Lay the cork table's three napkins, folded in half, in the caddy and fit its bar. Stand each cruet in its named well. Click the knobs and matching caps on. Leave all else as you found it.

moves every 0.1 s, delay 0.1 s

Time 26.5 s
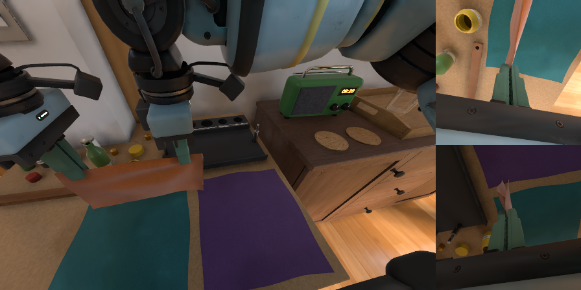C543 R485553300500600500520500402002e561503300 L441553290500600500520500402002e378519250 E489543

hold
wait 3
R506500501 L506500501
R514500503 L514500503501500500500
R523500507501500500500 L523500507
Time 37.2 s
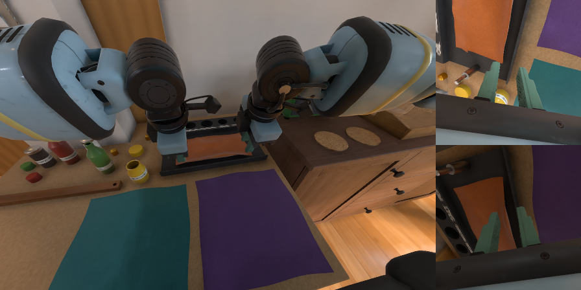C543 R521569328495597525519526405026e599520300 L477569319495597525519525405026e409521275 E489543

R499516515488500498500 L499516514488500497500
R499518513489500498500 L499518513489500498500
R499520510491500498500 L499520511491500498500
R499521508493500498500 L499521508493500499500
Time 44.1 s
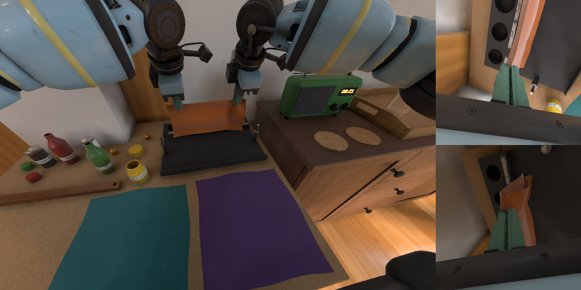C543 R515552362492592538519539410002e586516303 L471552353493592538518539410002e422516278 E489543

R496498523505500501500 L496498523505500501500
R496499520504500501500 L496499520504500501500
R496499518504500501500 L497499517504500500500
R497499513503500500500 L498499513503500500500
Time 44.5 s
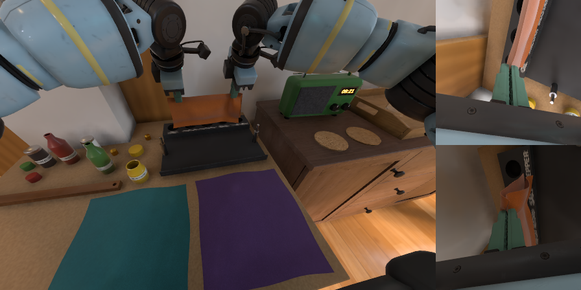C543 R514552371491589544518545413002e582517304 L469552362491589544518545412002e426517279 E489543

R498499508502500500500 L498500509
L499500504
R500500501
L500499500501500501500
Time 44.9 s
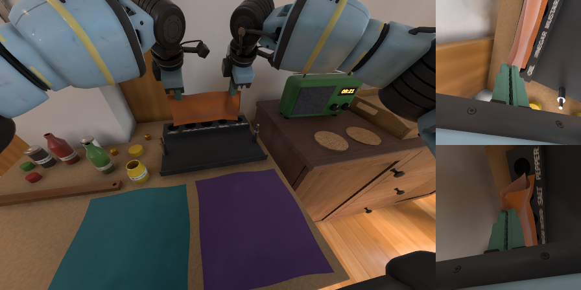C543 R513551374491588546518547414002e579517305 L469552365491589546518546413002e428518280 E489543

L500500500
hold
hold
hold
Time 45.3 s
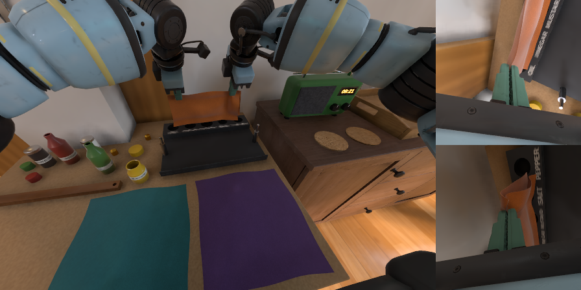C543 R513551374491588546518547414002e579517305 L469552365491588546517547414002e428518280 E489543

hold
hold
hold
hold
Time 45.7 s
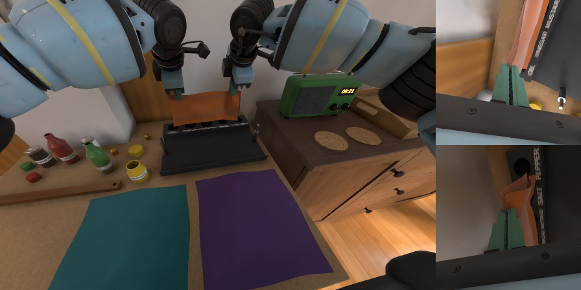C543 R513551374491588546518547414002e580517305 L469552365491588546517547414002e428518280 E489543

hold
hold
hold
hold
R499500504502500500500 L499499503502500500500e499497499
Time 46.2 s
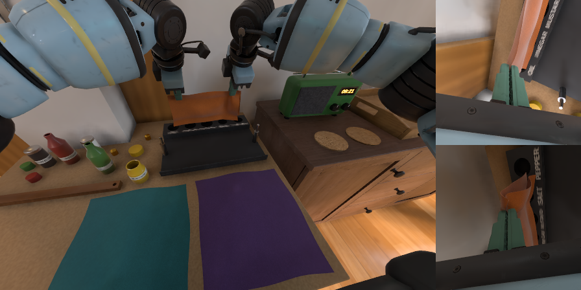C543 R513551374491588546518547414002e580517305 L469552365491588546517547414002e428518280 E489543

R498500508505500501500 L499499507505500501500e499496499
R497500512508500502500 L498500513508500501500
R497501516510500502500 L497501517510500502500
R497502518511500502500 L496502519511500502500
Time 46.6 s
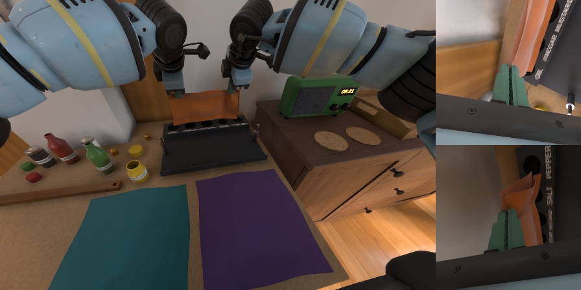C543 R512551378489584553517555418002e580518305 L468551369490584553517554418002e427517280 E489543

R496503520511500502500 L496503520511500502500
R496504520510500502500 L496504520510500502500
R496505519509500502500 L496505519508500502500
R497508515507500502500 L497509515506500501500
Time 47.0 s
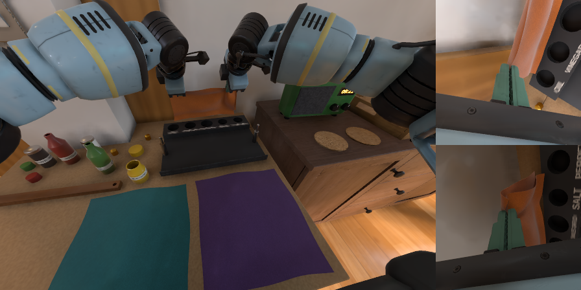C543 R510553387487575565515567427002e579521306 L466553378487575565515567427002e428520280 E489543

R498512511505500501500 L498513511505500501500
R499515506e500504501 L499514506
R500514501 L500513502
R500509499 L500510499
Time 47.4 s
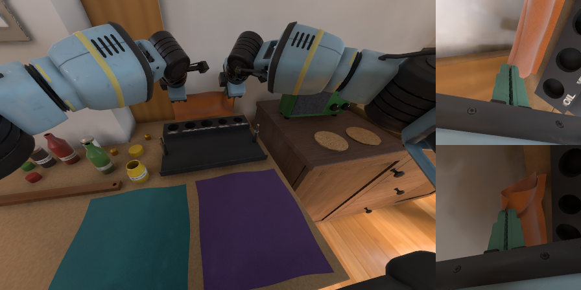C543 R510558391486570570515571431002e579523307 L466558382486571569514571431002e428523281 E489543

R500507499 L500507499
hold
R500501500
hold
